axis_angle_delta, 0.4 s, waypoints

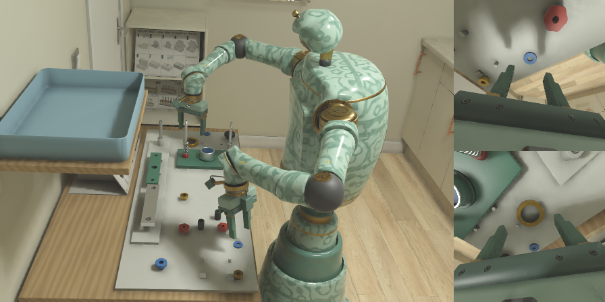R 470 -237 77, -1 -1 -100, 86 -51 0, 84. L 324 358 69, -14 15 -98, -71 -70 0, 52. Base. Camera 474 1469 964, -7 -86 -50, -100 5 7

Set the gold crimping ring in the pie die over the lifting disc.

right position: 0.1 0.0 -5.2; rotation: -0.06 0.05 1.00 0.5
left position: 0.0 0.1 0.0; rotation: 0.46 0.06 0.88 0.3
base: 0.0 0.0 0.0
